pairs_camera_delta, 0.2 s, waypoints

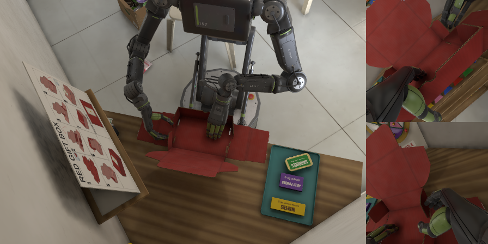R -63 31 1528, 89 33 30, -35 94 0, 44, tips 16 19 124, 21 78 125, 4 79 125, -12 80 121, -28 82 109. L 140 11 1586, 8 45 89, 40 -83 38, 96, tips 16 8 123, 21 -106 124, 4 -107 125, -13 -106 122, -28 -103 103. Base. Camera 2315, -9 -40 -91

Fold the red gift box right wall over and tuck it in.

R: position x=+40 y=+17 z=-12 rotation rx=+0.9 ry=+4.4 rz=+7.7 grip=+6 thumb thumb_x=+0 thumb_y=-5 thumb_z=+0 index index_x=+0 index_y=+2 index_z=+0 middle middle_x=+0 middle_y=+1 middle_z=+0 ring ring_x=+0 ring_y=+0 ring_z=+0 little little_x=+0 little_y=+0 little_z=+0 | L: position x=+3 y=+3 z=+9 rotation rx=+2.2 ry=+0.9 rz=-0.6 grip=-1 thumb thumb_x=-1 thumb_y=+0 thumb_z=-1 index index_x=+0 index_y=+0 index_z=+0 middle middle_x=+0 middle_y=-1 middle_z=+2 ring ring_x=+0 ring_y=+0 ring_z=+0 little little_x=+0 little_y=-2 little_z=+0 | base forward=+0 left=+0 turn_left=+0.1
